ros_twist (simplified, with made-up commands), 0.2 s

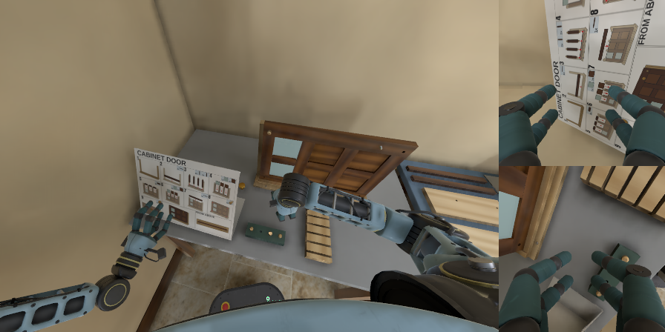R 383 -170 899, 26 -8 -96, -96 -9 -26, 24, tips 19 -21 131, 19 20 131, -19 20 131, -19 -20 131. L 412 247 936, 92 -38 0, 0 0 -100, 66, tips 18 41 131, 19 -41 131, -19 -41 131, -19 41 131. Base. Camera 128 -11 1463, 63 -10 -77, -16 -99 0

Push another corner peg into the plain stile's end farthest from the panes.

right_twist: {linear: {x: -0.166, y: -0.023, z: -0.119}, angular: {x: 0.14, y: 0.61, z: 0.11}}
right_gripper: {position: 0.024}
right_thumb: {thumb_x: 0.000, thumb_y: 0.000, thumb_z: 0.000}
right_index: {index_x: 0.000, index_y: 0.000, index_z: 0.000}
right_middle: {middle_x: 0.000, middle_y: 0.000, middle_z: 0.000}
right_ring: {ring_x: 0.000, ring_y: 0.000, ring_z: 0.000}
left_twist: {linear: {x: 0.000, y: -0.002, z: 0.001}, angular: {x: 0.00, y: 0.00, z: 0.00}}
left_gripper: {position: 0.066}
left_thumb: {thumb_x: 0.000, thumb_y: 0.000, thumb_z: 0.000}
left_index: {index_x: 0.000, index_y: 0.000, index_z: 0.000}
left_middle: {middle_x: 0.000, middle_y: 0.000, middle_z: 0.000}
left_ring: {ring_x: 0.000, ring_y: 0.000, ring_z: 0.000}
cmd_vel: {linear: {x: 0.000, y: 0.000}, angular: {z: 0.00}}
